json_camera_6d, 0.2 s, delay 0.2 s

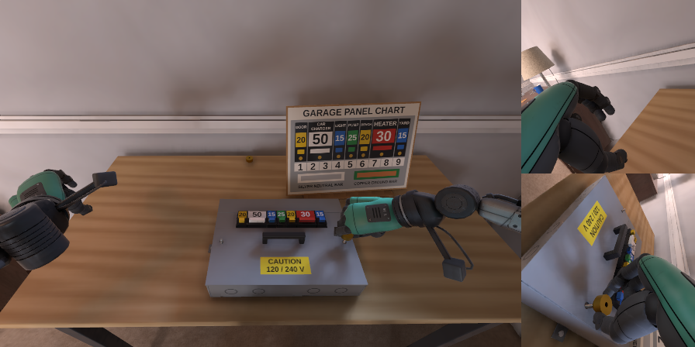R 202 139 527, -4 46 89, -100 -6 -1, 11, tips 16 29 124, 16 65 125, 6 45 63, -10 43 56, -22 42 51. L -386 50 477, -20 29 94, 69 72 -7, 48, tips 15 -15 124, 24 -78 125, 6 -78 125, -10 -40 66, -21 -39 60. Base. Camera 553, 0 -74 -67
{"right": {"position": [0.202, 0.139, 0.527], "rotation": [-0.046, 0.888, -0.457, -0.998, -0.058, -0.011], "gripper": 0.011, "thumb": [0.016, 0.029, 0.124], "index": [0.016, 0.065, 0.125], "middle": [0.006, 0.045, 0.063], "ring": [-0.010, 0.043, 0.056], "little": [-0.022, 0.042, 0.051]}, "left": {"position": [-0.386, 0.050, 0.477], "rotation": [0.693, -0.634, 0.344, 0.693, 0.717, -0.073], "gripper": 0.048, "thumb": [0.015, -0.015, 0.124], "index": [0.024, -0.078, 0.125], "middle": [0.006, -0.078, 0.125], "ring": [-0.010, -0.040, 0.066], "little": [-0.021, -0.039, 0.060]}, "base": [0.000, 0.000, 0.000]}

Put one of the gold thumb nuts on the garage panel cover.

{"right": {"position": [0.203, 0.145, 0.532], "rotation": [-0.046, 0.888, -0.457, -0.998, -0.058, -0.011], "gripper": 0.000, "thumb": [0.018, 0.045, 0.119], "index": [0.018, 0.051, 0.121], "middle": [0.006, 0.045, 0.063], "ring": [-0.011, 0.043, 0.056], "little": [-0.022, 0.042, 0.050]}, "left": {"position": [-0.386, 0.050, 0.477], "rotation": [0.693, -0.634, 0.344, 0.693, 0.718, -0.072], "gripper": 0.048, "thumb": [0.015, -0.015, 0.124], "index": [0.024, -0.077, 0.125], "middle": [0.006, -0.078, 0.125], "ring": [-0.010, -0.040, 0.066], "little": [-0.021, -0.039, 0.059]}, "base": [0.000, 0.000, 0.000]}
